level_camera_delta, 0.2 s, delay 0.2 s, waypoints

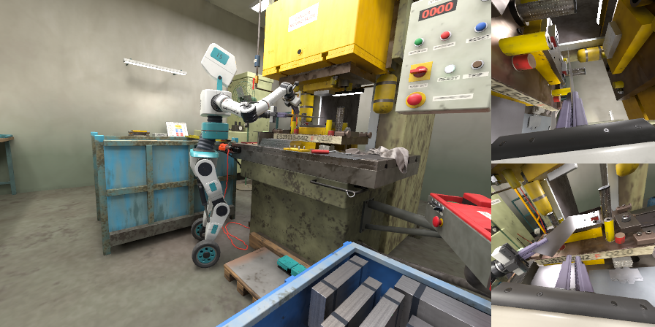R 349 -152 1467, 47 43 77, 61 47 -64, 10. L 355 -140 1669, 97 3 -23, 3 -100 -1, 2. Base. Camera 890, 1 16 99, 100 -4 0

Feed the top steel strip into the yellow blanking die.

R540510490473503480494 L550515480500471497498 B500500500
